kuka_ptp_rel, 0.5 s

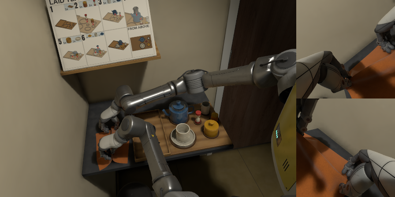R joints 54 31 -49 64 52 -50 11, 825 -190 905, 1 1 -100, 90 44 1, 26, tips 15 31 133, 24 73 134, 7 75 135, -11 76 131. L joints 53 4 -51 68 0 -85 77, 757 -29 941, 12 4 -99, -94 -31 -13, 0, tips 17 -43 135, 25 -54 136, 6 -53 136, -11 -51 131. Torso joints 814. Base. Camera 368 418 1744, 26 -70 -67, -96 -25 -11

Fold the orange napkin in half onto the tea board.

R: PTP_REL {A1 -0.23, A2 -0.61, A3 -0.17, A4 -1.22, A5 -0.02, A6 0.91, A7 -0.57}
R: GRIP(33.3)
R: SET_thumb({thumb_x -0.5, thumb_y -6.1, thumb_z 1.7})
R: SET_index({index_x 0.5, index_y 2.7, index_z 1.3})
R: SET_middle({middle_x 0.0, middle_y 0.9, middle_z 0.5})
L: PTP_REL {A1 0.03, A2 -0.02, A3 0.00, A4 -0.09, A5 0.02, A6 0.04, A7 0.00}
